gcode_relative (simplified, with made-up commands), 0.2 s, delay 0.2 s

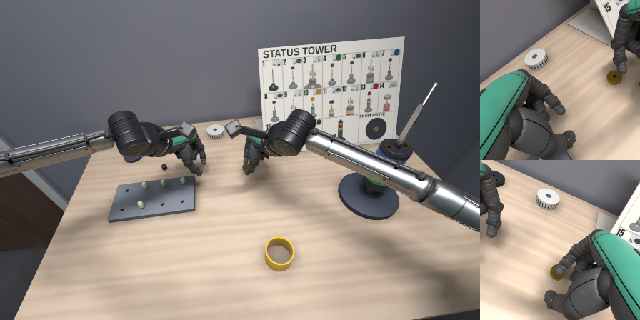R 558 96 823, -8 29 -95, 96 29 0, 13, tips 15 27 124, 15 66 125, 6 43 75, -10 40 66, -21 39 59. L 533 215 825, 1 -29 -96, -100 -2 0, 13, tips 15 -27 125, 15 -66 126, 6 -44 74, -10 -40 66, -21 -39 60. Base. Head 12 35. Camera 163 18 1251, 68 17 -71, 20 -98 -4

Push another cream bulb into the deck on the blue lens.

T1 G91 G1 X0.0 Y0.0 Z0.0 A0.0 B0.0 C0.0 S12.9
T2 G91 G1 X0.0 Y0.0 Z0.0 A0.0 B0.0 C0.0 S13.1
M100 (base) -9.3 33.3 2.5
